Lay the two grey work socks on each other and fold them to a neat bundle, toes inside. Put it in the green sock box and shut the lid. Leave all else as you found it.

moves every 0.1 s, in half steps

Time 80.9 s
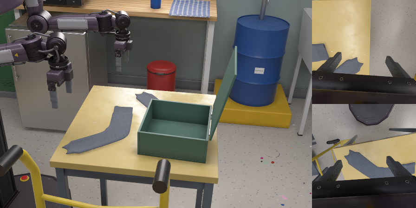C530 R418676555500600500521500598110e330635541 L465686655500600500521500598110e375635654

R498498500 L498498500
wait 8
R506496499499496496500
R523486497495488488500
R542476498492480482500
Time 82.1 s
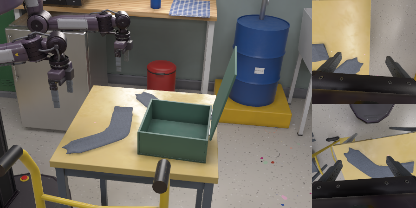C530 R421675555504600498517501599110e331635539 L465686655500600500521500598110e375635654

R558466500490472475500
R569454502485464468500
R578442509481456460500
R581434515477448457500
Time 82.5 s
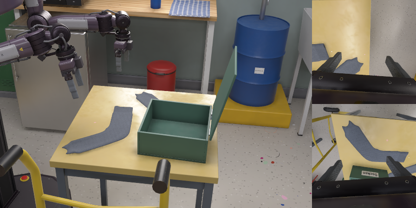C530 R436665556529595491492512599110e338635528 L465686655500600500521500598110e375635654

R577428523475440457500
R569428531473434459500
R555432536469430460500
R540440538466426463500e553450410
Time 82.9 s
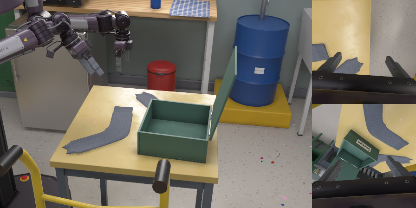C530 R450652561557582493459536584110e351627509 L465686655500600500521500598110e375635654

R521454534462426468500e545442414
R500470525461426476500e537428414
R482490508461428484500e528416416
R467508490461430493500e517408420
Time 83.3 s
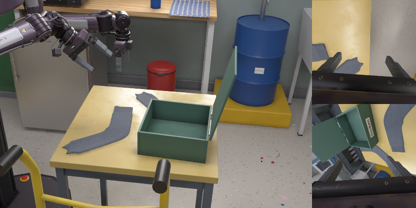C530 R453644567573567511433568530110e360611489 L465686655500600500521500598110e375636654

R454522470461436499500e503404427
R444530451464444506500e491402436
R435534435466452512500e480406446
R430532425471460518500e470412456
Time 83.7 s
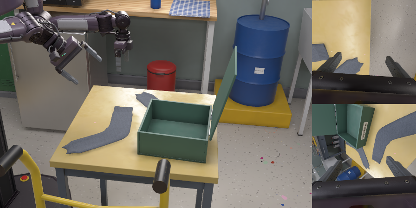C530 R442650557563574521428567479110e357590475 L465686655500600500521500598110e375636654

R427528421476468521500e465420467
R426522424480474522500e461430474
R427516429485480521500e455440481
R431512438491484520500e454450487
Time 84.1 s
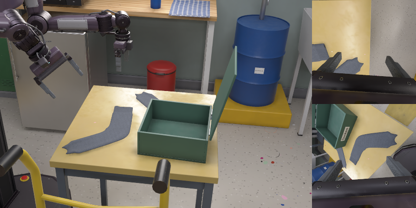C530 R428654542548585520427552457110e347574469 L465686655500600500521500598110e375636654

R436508450493488519500e462464495
R443504462496492517500e468474496
R453502472499494514500e472480497
R465500481500496510500
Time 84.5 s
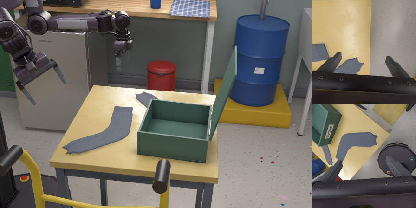C530 R414656530534592521424539448110e339567468 L465686655500600500521500598110e375636654

R480498491
R488500497500500502500
hold
hold
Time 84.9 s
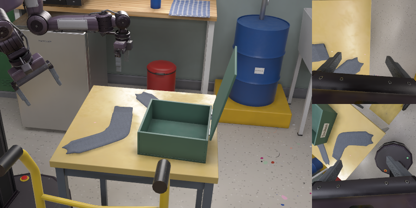C530 R411656529531593521423538448110e336566468 L465686655500600500521500598110e375636654

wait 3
R497496503
hold
R497498503
hold
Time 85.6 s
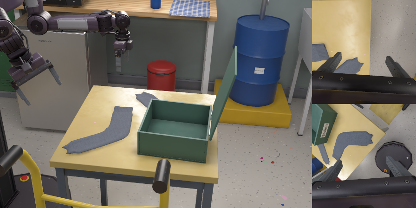C530 R411656529531593521423538448110e336566468 L465686655500600500521500598110e375636654

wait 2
L502498499500502498500
L517492490501506494500
L536482478503514488500
L554472464504522483500
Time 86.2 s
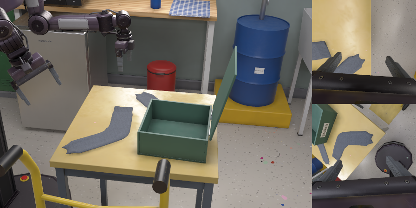C530 R411656529531593521423538448110e336566468 L470684652504600501526498596110e377635654

L570464447505528479500
L584450432507534473500
L594438416508542465500
L598426400509548461500
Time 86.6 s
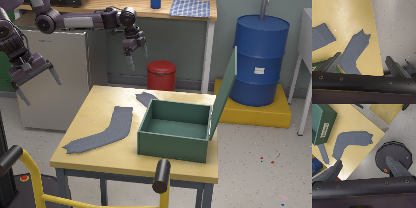C530 R411656529531593521423538448110e336566468 L488674637525597503549485586110e386633654

L598412382510554457500
L594402366513558454500e568474500
L581396353514564452500e571468503
L565392343516568450500e572462501
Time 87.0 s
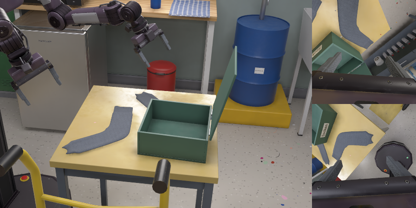C530 R411656529531593521423538448110e336566468 L509653607555583494571457555110e401628654

L543396338518570451500e570456498
L521406338520574453500e570450500
L498424345522576458500e567444502
L480446359526574461500e565440503
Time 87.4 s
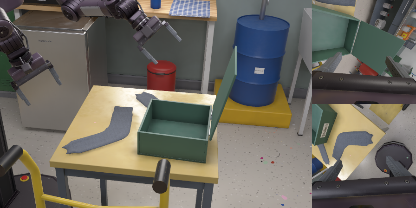C530 R411656529532593521423538448110e336566468 L515633572571563470568427506110e416617654

L469468381529572466500e563436505
L460492410531570473500e558432506
L459514441536566480500e551428508
L463534475538560487500e546426507
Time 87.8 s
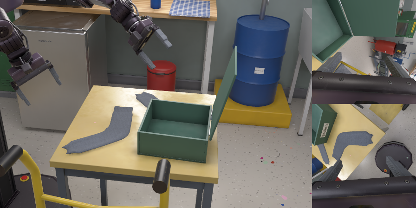C530 R411656529532593521423538448110e336566468 L507631550563559449540419457110e428602656

L472544506539554491500e541426510
L479550534540546497500e535428510
L489550561541538502500e529430509
L499544580540530505500e522432510
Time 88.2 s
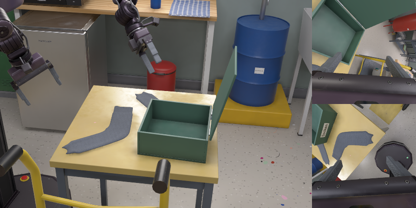C530 R411656529531593521423538448110e336566468 L503642556547573450516437424110e436587659

L505536592537524507500e519436507
L509528599533516508500e515442508
L509518599529510509500e511450507
L510510595526506510500e508454502
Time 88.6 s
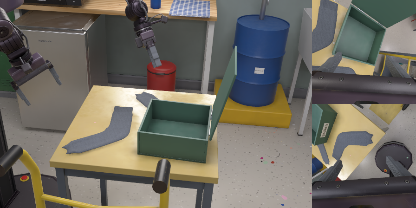C530 R411656529531593521423538448110e336566468 L505649574538585463508457410110e439574663

L508504584522504510500e504466501
L508500570517502506500e505472497
L505500557513500505500e502478499
L503496540509500504500e501484496
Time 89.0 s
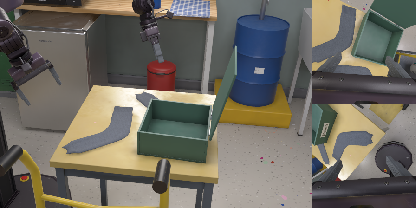C530 R411656529531593521423538448110e336566468 L508650592531592476508473404110e440567665

L499498520
L498498508
hold
hold
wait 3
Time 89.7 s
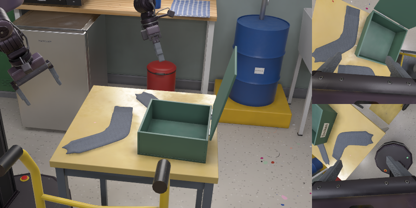C530 R411656529531593521423538448110e336566468 L508650595530593478508475404110e440566665

L495498503
hold
hold
L497498503
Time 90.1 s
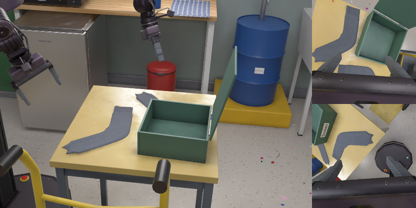C530 R411656529531593521423538448110e336566468 L508650595530593478508475404110e440566665

R498502501e506508499 L497502503e502504492
R498512501e506516499 L497512503e502514492
R500524502e506528499 L497524503e502528492
R500536502e506538499 L497534503e502540492
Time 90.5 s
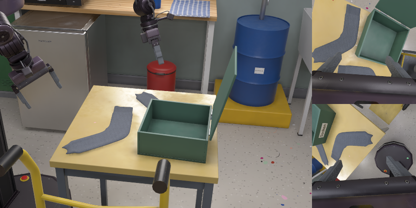C530 R411659529532593521423538448110e336569468 L508653595530593478508475404110e440569665

R498546501e508544500 L498546501e500546492
R498548501e508546500 L498550501e500546490
R500544502e508546500 L498544501e502546492
R499544504e506546499 L499542504e501546494
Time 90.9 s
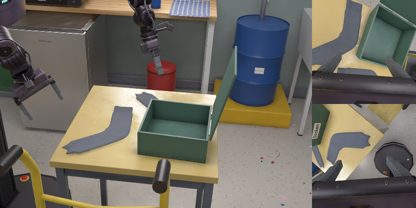C530 R411670529531593521423537448110e337578468 L508663595530593478508475404110e440579665

R497538503e506542499 L497538503e501542494
R497540503e506544499 L497540503e502544492
R500540502500500500500e504546499 L497540503e502546492
R498540501e506544499 L498540501e502544492
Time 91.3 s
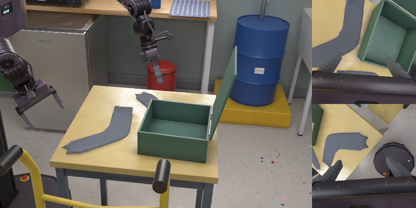C530 R411679529531593521423538448110e337588468 L507673595530593478508475404110e440588665

R498538501e504542499 L500538502e502542492
R498542501e504546499 L498542501e502546492
R497544503e506546499 L497542503e501546494
R500542502e506544499 L497540503e501544494
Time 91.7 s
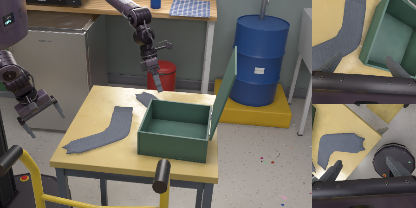C530 R411690529531593521423538448110e337597468 L508684595530593478508475404110e440598665

R500538502e504542499 L497536503e502542492
R498532501e504538499 L498534501e502538492
R498524501e502536500 L500524502e501534494
R500510502e502524500 L498510501e503522497
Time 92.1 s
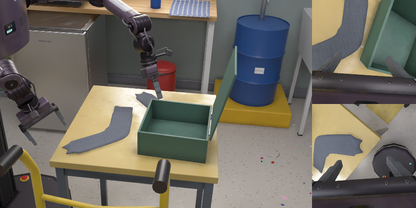C530 R411697529531593521423538448110e336606468 L508690595530593478508475404110e440606665

hold
hold
hold
hold
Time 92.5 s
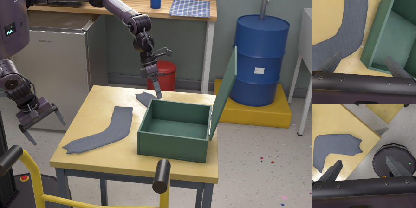C530 R411697529531593521423538448110e336606468 L508690595530593478508475404110e440607665

R500500502500500500461 L497502503500500500461
R501500504498500501500 L486502507501500502500
R504502507497500505460 L472504512505502505460
R512504511493500511500 L453506517508504508500
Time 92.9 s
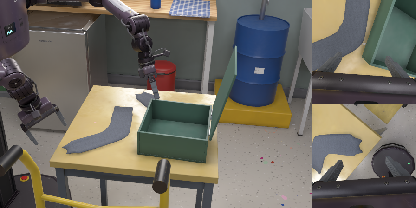C530 R412697530528594519422534447099e339607468 L504691596528594480508477403101e439606666

R519504515490502514460 L434512525509506513460
R522504518490502516460 L425516529511506515460
R522506520489502518460 L421518530512506517460
R522508520488502518468 L414520531514506518466
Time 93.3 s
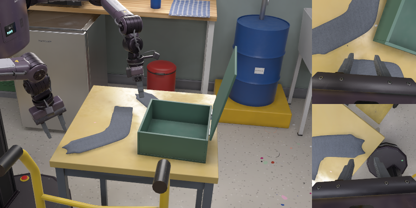C530 R416698533518598513418522446049e357612470 L489694601518598487506485401050e438606671

R524508520488502518500 L412522532514506518500
R523508522487502520500e600502538 L410524532514508518500
R522508522487502520500e596490544 L414524533514508518500
R517506514488502514500e571488538 L434518525511506513500e502500499
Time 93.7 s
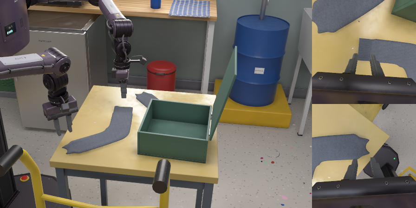C530 R422701537504600503416505446031e378612478 L470699608504600497501497400031e437608674

R510502511494502509500e545490525 L455512516508502510500e502492492
R503500505497500503500 L476504507e501492494
hold
hold
